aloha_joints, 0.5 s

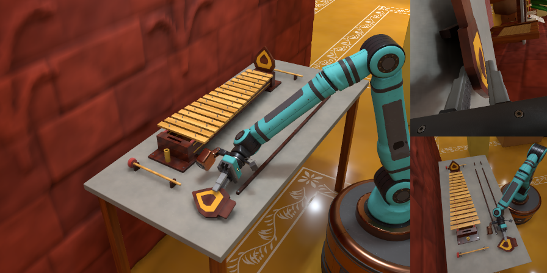R joints -7 11 119 97 48 -36, 768 256 807, 47 80 -37, 19 32 93, 20. Base. Camera 643 1367 1800, 11 -82 -56, -99 -10 -5
[-0.127, 0.195, 2.083, 1.686, 0.838, -0.621, 0.18, 0.000, 0.000, 0.000]

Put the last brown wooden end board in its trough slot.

[-0.127, 0.190, 2.080, 1.679, 0.833, -0.619, 0.00, 0.000, 0.000, 0.000]
